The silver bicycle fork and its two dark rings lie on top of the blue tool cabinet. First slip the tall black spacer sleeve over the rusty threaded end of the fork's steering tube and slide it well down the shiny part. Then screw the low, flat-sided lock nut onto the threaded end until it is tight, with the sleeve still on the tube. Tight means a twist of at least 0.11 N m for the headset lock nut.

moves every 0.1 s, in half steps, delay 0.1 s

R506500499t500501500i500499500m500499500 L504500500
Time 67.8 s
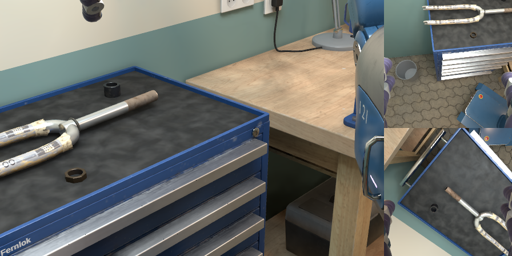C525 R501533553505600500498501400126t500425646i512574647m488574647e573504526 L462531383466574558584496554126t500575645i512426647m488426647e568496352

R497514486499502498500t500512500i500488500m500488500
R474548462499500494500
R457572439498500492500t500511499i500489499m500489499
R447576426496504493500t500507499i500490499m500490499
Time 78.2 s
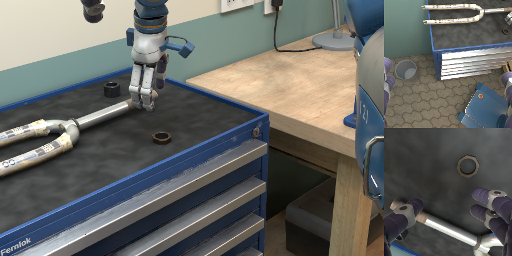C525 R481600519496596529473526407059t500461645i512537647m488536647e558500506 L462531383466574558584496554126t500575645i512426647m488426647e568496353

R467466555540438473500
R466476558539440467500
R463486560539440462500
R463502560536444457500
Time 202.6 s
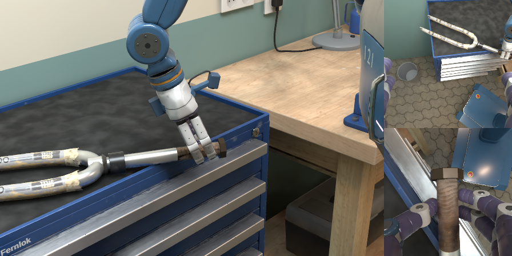C525 R505618488536593508521500402018t500482644i512518646m488516645e533494480 L462511383466574558584496554126t500575645i512426647m488426647e568475353

Ri500478491m500481492
Rt500524488
hold
hold
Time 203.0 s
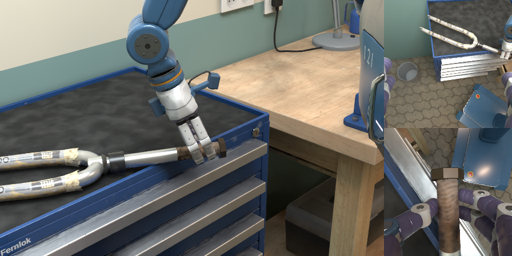C525 R505618488536593508521500402017t500483644i512518646m488516645e532494481 L462511383466574558584496554126t500575645i512426647m488426647e568475353

hold
R502494499
hold
R501494497
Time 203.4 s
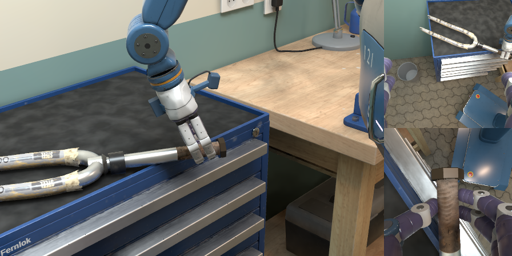C525 R505618488536593508521500402017t500483644i512518646m488516645e532494481 L462511383466574558584496554126t500575645i512426647m488426647e568475353

hold
hold
hold
R503488501m500482492
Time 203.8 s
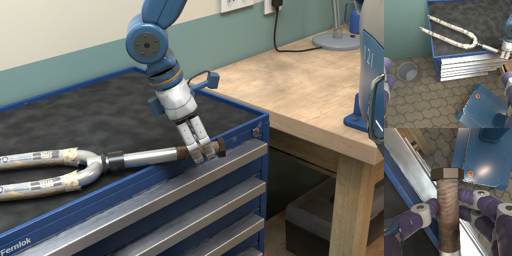C525 R505618488536593508521500402017t500483644i512518646m488516645e532494480 L462511383466574558584496554126t500575645i512426647m488426647e568475353

R503480505501498497500
R500480516501496497500
R496482530501492497500 L506498499500500500500
R491486546502488499500
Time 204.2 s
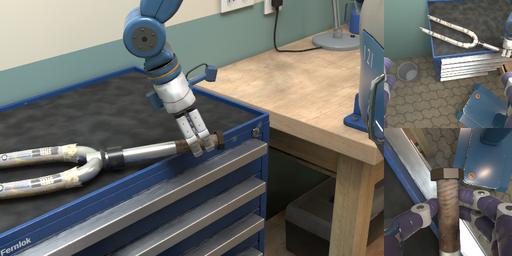C525 R504615490538592509523500403017t500483644i512518646m488516645e533493482 L462511383466574558584496554126t500575645i512426647m488426647e568475353

R485490559500486500500
R482492565500484500500
R481494568503484501500
R481496568503484501500
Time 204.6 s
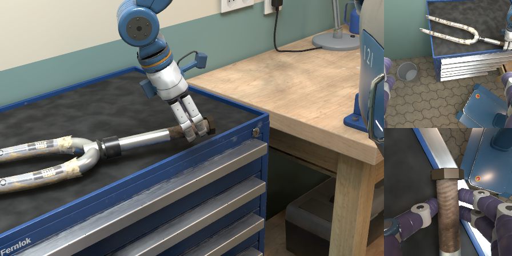C525 R500614503537592512533499406017t500483644i512518646m488516645e533494495 L462511384467574558584496554126t500575645i512426647m488426647e568475353

R479496569502482499500
R478496567502482499500
R475496567503484501500
R471496567503484501500
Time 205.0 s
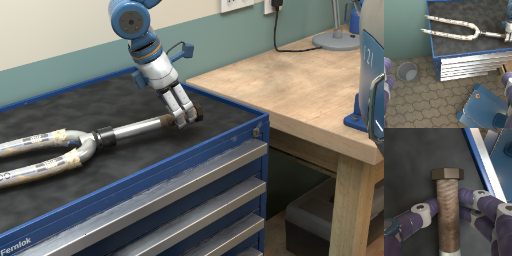C525 R494614518536592517545499411017t500483644i512518646m488516645e533498508 L462511383467574558584496554126t500575645i512426647m488426647e568475353

R472494564503484501500
R471494562501482502500
R468496562501482502500
R467496560503484501500
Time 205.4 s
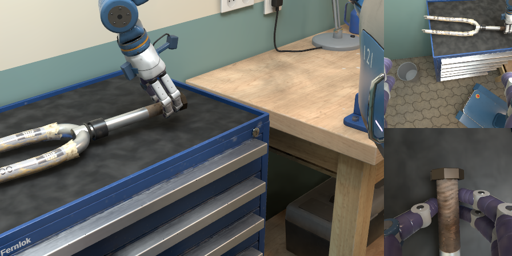C525 R486614532533592521556499417017t500483644i512518646m488516645e532503516 L462511383467574558584496554126t500575645i512426647m488426647e568475353

R466494558502484499500
R465496556501484502500
R468498550501486502500
R477500540501488502500
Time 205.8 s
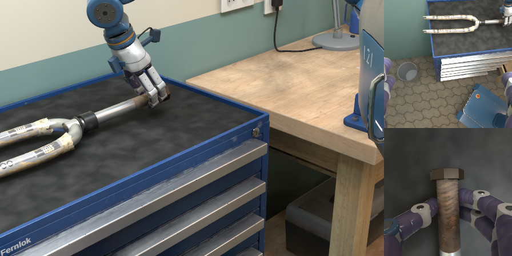C525 R477614544530592525565499424017t500483644i512518646m488516645e530509520 L461511383467574558584496554126t500575645i512426647m488426647e568475353

R485504531501490502500
R496508518499496503500
R504508507499498503500
R506504503
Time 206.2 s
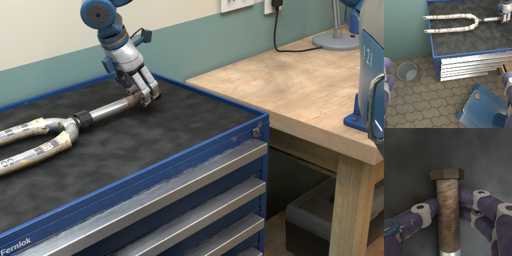C525 R473617550528593525569499428017t500483644i512518646m488516645e527514521 L461511383467574558584496554126t500575645i512426647m488426647e568475353

R508500502501500502500
hold
hold
hold
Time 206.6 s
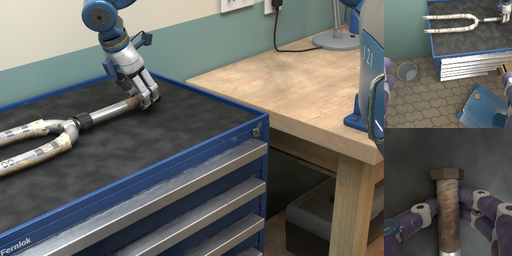C525 R473618550527593526569500428017t500483644i512518646m488516645e527515521 L462511383467574558584496554126t500575645i512426647m488426647e568475353

Rt500523489i500477490
R510496501
hold
hold
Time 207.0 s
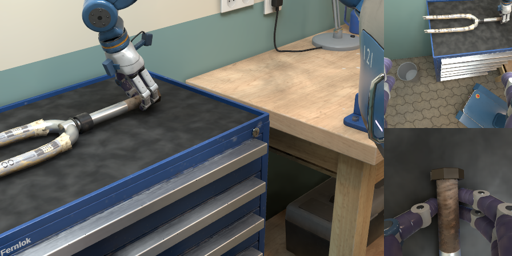C525 R473618550527593526569500428017t500483644i512518646m488516645e527515521 L462511383467574558584496554126t500575645i512426647m488426647e568475353

hold
R510496501t500512496i500488496m500491497
Rt500501500i500499500m500499500
Rt500498500i500502500m500502500
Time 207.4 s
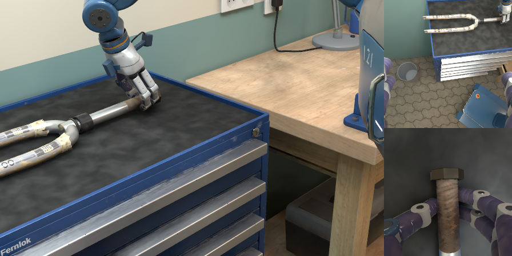C525 R473618550527593526569500428018t500482644i512518646m488516645e527515521 L462511383467574558584496554126t500575645i512426647m488426647e568475353

Rt500496500i500504500m500504500
Rt500491500i500510500m500511500
Rt500489500m500511500
Rt500493500m500508500
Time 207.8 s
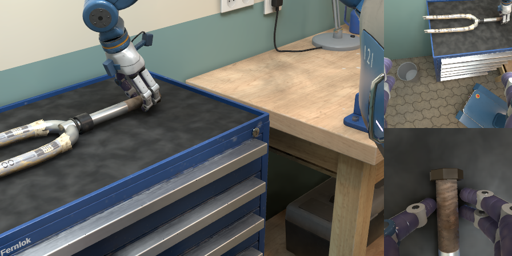C525 R473618550527593526569500428031t500475645i512524646m488523646e527515521 L462511383467574558584496554126t500575645i512426647m488426647e568475353

Rm500504500
Rm500502501
hold
hold
R506480503t500487500i500513500m500513500
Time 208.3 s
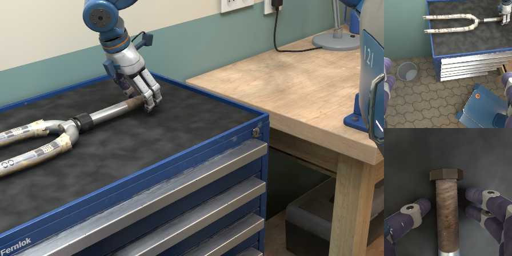C525 R473618550527593526569500428042t500470645i512529646m488529647e527515521 L462511383467574558584496554126t500575645i512426647m488426647e568475353

R506462503500502500500t500486500i500514500m500514500
R510448501
R514438497t500495500
R523436487
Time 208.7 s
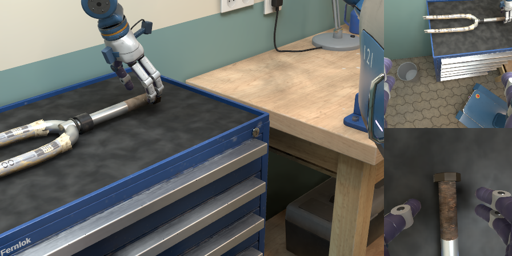C525 R473610550526593525569500428067t500457645i512541646m488542647e530511522 L462511383467574558584496554126t500575645i512426647m488426647e568475353

R531434478
R541436468
R546436460500500500500
R546438460
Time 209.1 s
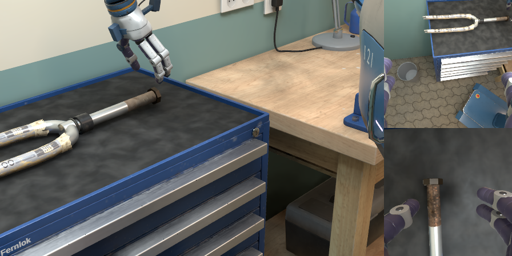C525 R479597543526593525569500428069t500456645i512543646m488543647e538501521 L462511383467574558584496554126t500575645i512426647m488426647e568475353

R542446465
R532460475
R523476487
R513488495
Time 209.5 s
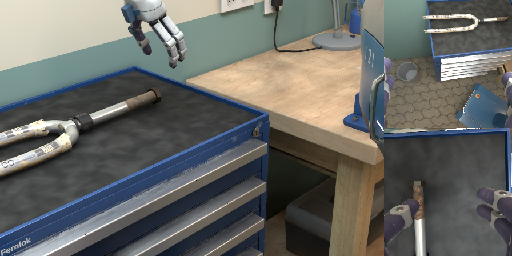C525 R486587536525593526570501428069t500456645i512543646m488543647e547492519 L462511383467574558584496554126t500575645i512426647m488426647e568475353

hold
hold
hold
hold
hold
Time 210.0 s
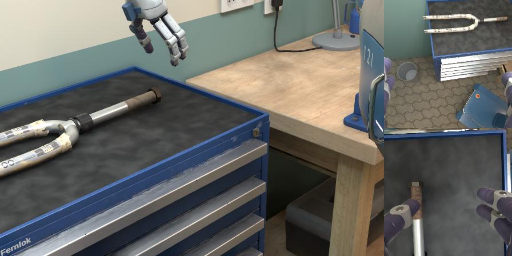C525 R487586536526593525570500428069t500456645i512543646m488543647e548491519 L462511383467574558584496554126t500575645i512426647m488426647e568475353

hold
R507498505
hold
hold
R507496501
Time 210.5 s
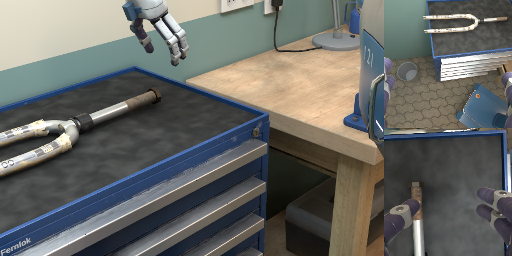C525 R487586536526593525570500428069t500456645i512543646m488543647e548491519 L462511383467574558584496554126t500575645i512426647m488426647e568475353

hold
hold
hold
hold
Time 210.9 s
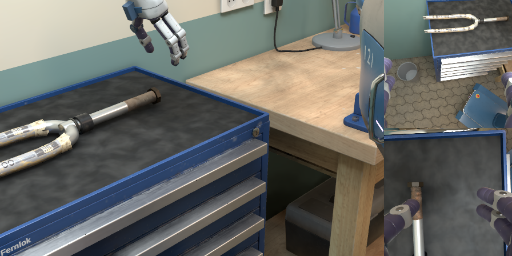C525 R487586536526593525570500428069t500456645i512543646m488543647e548491519 L462511383467574558584496554126t500575645i512426647m488426647e568475353

R506498503
hold
hold
hold
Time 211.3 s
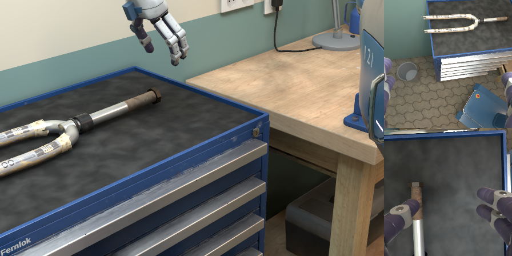C525 R487586536526593525570500428069t500456645i512543646m488543647e548491519 L462511383467574558584496554126t500575645i512426647m488426647e568475353

hold
hold
hold
hold
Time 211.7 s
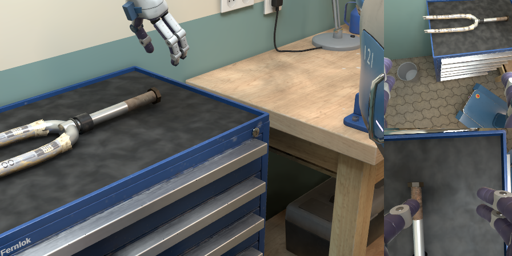C525 R487586536526593525570500428069t500456645i512543646m488543647e548491519 L462511383467574558584496554126t500575645i512426647m488426647e568475353

done
